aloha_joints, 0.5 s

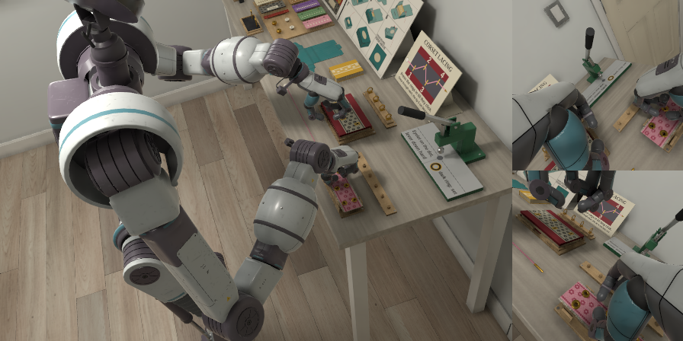R joints 18 18 -37 118 9 -76 29, 517 28 39, -2 11 -99, 95 30 2, 3, tips 24 41 133, 27 74 135, 9 54 89. L joints 27 46 -32 128 33 -76 30, 543 170 151, 0 -1 -100, -94 34 -1, 11, tips 25 -36 134, 26 -80 136, 9 -55 93. Torso joints 558. Base. Camera 189 -1028 1293, 6 69 -72, 95 -26 -17
[0.477, 0.797, -0.557, 2.226, 0.584, -1.332, 0.520, 0.09, 0.025, -0.036, 0.134, 0.026, -0.080, 0.136, 0.009, -0.055, 0.093, 0.314, 0.320, -0.649, 2.059, 0.164, -1.320, 0.501, 0.02, 0.024, 0.041, 0.133, 0.027, 0.074, 0.135, 0.009, 0.054, 0.089, 0.558, 0.000, 0.000, 0.000]

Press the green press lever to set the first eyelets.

[0.477, 0.796, -0.558, 2.225, 0.583, -1.332, 0.520, 0.10, 0.025, -0.036, 0.134, 0.026, -0.080, 0.136, 0.009, -0.055, 0.093, 0.333, 0.373, -0.612, 2.036, 0.284, -1.289, 0.439, 0.06, 0.024, 0.038, 0.133, 0.026, 0.078, 0.135, 0.009, 0.054, 0.093, 0.558, 0.000, 0.000, 0.000]
